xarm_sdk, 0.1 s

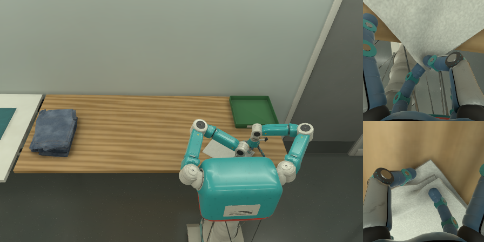R 410 -206 22, 2 -3 -100, -77 63 -3, 29, tips 0 -22 123, 96 0 108, 0 20 122, -96 0 108. L 248 -65 31, 0 0 -100, 78 -63 0, 0, tips 0 8 119, 76 0 122, 0 -5 118, -75 0 122. Base. Camera -883 439 1643, 70 -8 -71, -7 -100 4
right.set_servo_cartesian([409.6, -206.2, 22.2, -178.1, -0.3, -129.4])
right.set_gripper_position(193)
right.move_thumb(0.0, -22.4, 122.9)
right.move_index(96.5, 0.0, 108.3)
right.move_middle(0.0, 19.6, 122.3)
right.move_ring(-96.1, 0.0, 108.4)
left.set_servo_cartesian([248.5, -64.7, 30.8, 179.8, -0.1, 50.9])
left.set_gripper_position(0)
left.move_thumb(0.0, 8.2, 119.3)
left.move_index(75.7, 0.0, 121.5)
left.move_middle(0.0, -5.0, 118.4)
left.move_ring(-75.3, 0.0, 121.7)
base.move(0.0, 0.0, 0.0)

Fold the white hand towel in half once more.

right.set_servo_cartesian([409.4, -206.1, 30.8, -177.8, -0.3, -129.4])
right.set_gripper_position(150)
right.move_thumb(0.0, -22.3, 122.7)
right.move_index(96.9, 0.0, 108.5)
right.move_middle(0.0, 13.5, 119.9)
right.move_ring(-96.2, 0.0, 108.3)
left.set_servo_cartesian([247.6, -64.0, 31.1, 180.0, -0.1, 50.9])
left.move_thumb(0.0, -14.8, 100.3)
left.move_index(75.8, 0.0, 121.5)
left.move_middle(0.0, 25.3, 88.3)
left.move_ring(-75.4, 0.0, 121.6)
base.move(-0.1, 0.0, 0.0)
